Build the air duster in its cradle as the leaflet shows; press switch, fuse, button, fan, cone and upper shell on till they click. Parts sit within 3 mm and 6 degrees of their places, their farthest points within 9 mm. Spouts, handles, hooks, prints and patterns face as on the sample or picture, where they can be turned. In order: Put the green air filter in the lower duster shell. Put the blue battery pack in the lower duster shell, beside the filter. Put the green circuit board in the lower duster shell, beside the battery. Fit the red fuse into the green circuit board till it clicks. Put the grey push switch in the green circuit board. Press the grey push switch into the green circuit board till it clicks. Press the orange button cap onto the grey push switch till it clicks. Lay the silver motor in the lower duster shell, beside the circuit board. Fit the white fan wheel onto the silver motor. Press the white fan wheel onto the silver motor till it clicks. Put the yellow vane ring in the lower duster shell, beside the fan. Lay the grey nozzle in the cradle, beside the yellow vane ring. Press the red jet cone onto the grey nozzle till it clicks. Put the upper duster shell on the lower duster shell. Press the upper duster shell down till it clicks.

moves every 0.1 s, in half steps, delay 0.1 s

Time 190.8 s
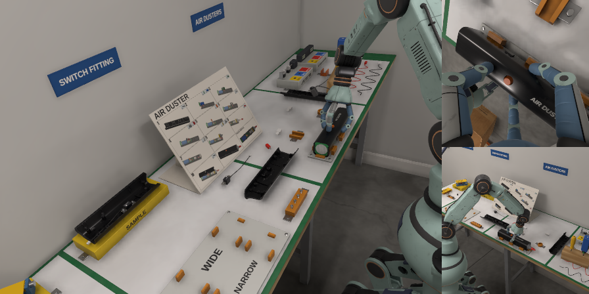C534 R585657506476592468551540576065t500452646i533515648m466515648e607542462

R500500500
hold
hold
hold
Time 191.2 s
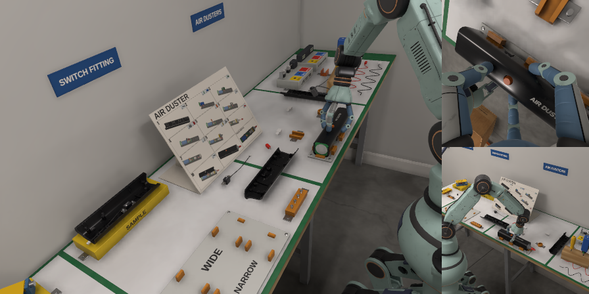C534 R585658506476592468551540576065t500451646i533514648m466514648e607542462

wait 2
Ri487497497m514497497
R500502500500500502500i493499499m507499499
Ri500501500m500501500
Rt500497500i502502500m498502500
Rt500495500i504503500m496503500
Rt500487500i514511499m485511499
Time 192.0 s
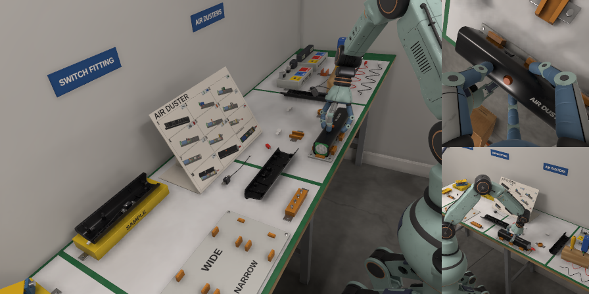C534 R585658506476591468550540576067t500451646i535514648m465514648e607542462

R500500500i514512498m487512498
Rt500494500i510509499m491509499
Rt500503500i503504499m498504499
R502494502t500507500m501501500
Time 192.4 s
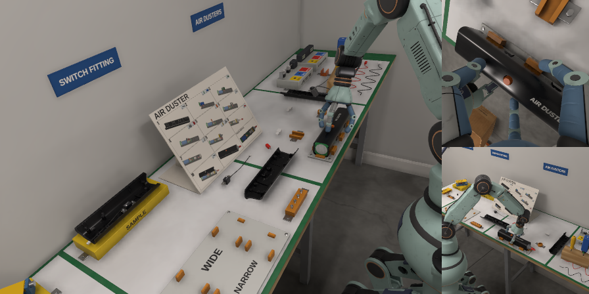C534 R585658506476591468550540576094t500439647i546524647m453524647e607542462

R505486508t500507500i499501500
R516486523
R529494544i499500500
R536500555
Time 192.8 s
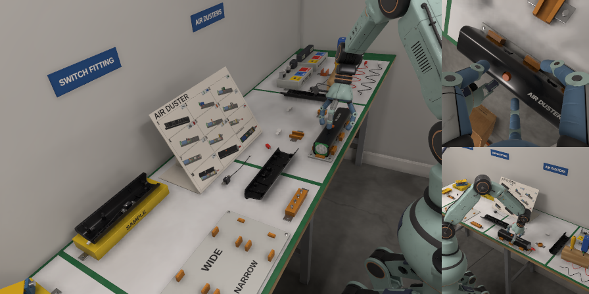C534 R586655508476591468550540576091t500446647i547527647m453526647e608542462

R536500557
R527506540
R513516517
R502520502
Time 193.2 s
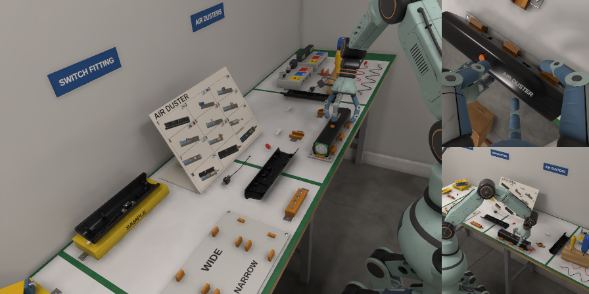C534 R593655518475591467550541576091t500447647i546526647m453526647e611548469

R500522498
R500522498
R500524498
R498530496
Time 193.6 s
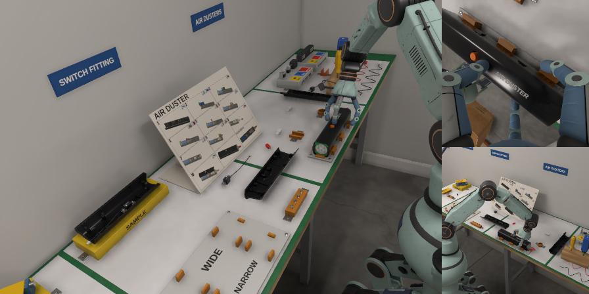C534 R594659519475591467550541576092t500444646i546526647m453526647e611550471

R498536494t500506502
R497536492t500508502
Rt500510503
R495522492t500512503
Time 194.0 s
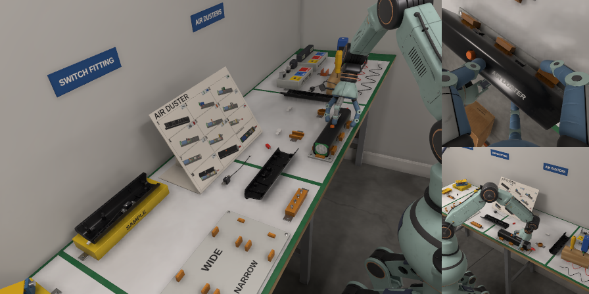C534 R595661520473589464549545575095t500440645i546526647m453526647e612552473

R494508494t500514503
R494496496t500515502
R496486498t500514501
R498464500
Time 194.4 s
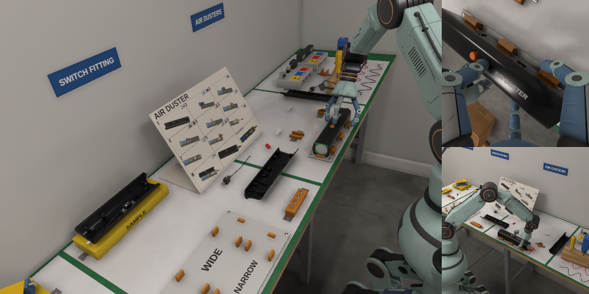C534 R594660519473589464549545575093t500444647i546526647m453526647e612551472

R498432500
R500414500t500497500
R500412500t500492499
R500418500t500492499
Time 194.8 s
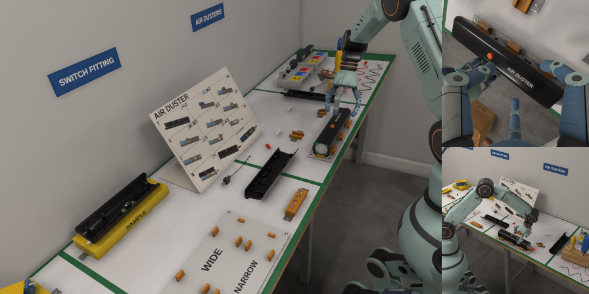C534 R594647519475591468550541576085t500456648i546526647m453526647e612544466

R500420500t500495499
R502442500
R502474500
R500494500
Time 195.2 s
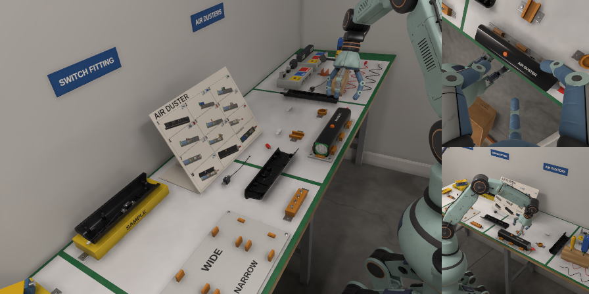C534 R594631519476592468550540577090t500448647i546526647m453526647e613539460

hold
hold
hold
hold
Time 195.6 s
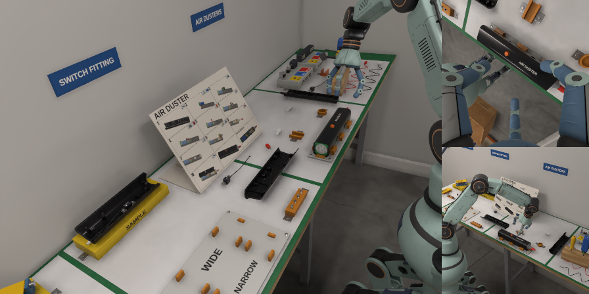C534 R594630519476591468550540576090t500447647i546526647m453526647e613539459

hold
hold
hold
hold
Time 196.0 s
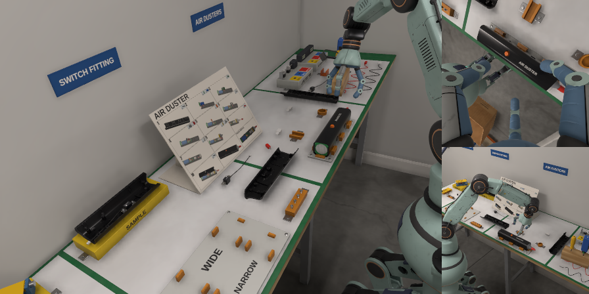C534 R594630519476591468550540576090t500447647i546526647m453526647e613539459

done
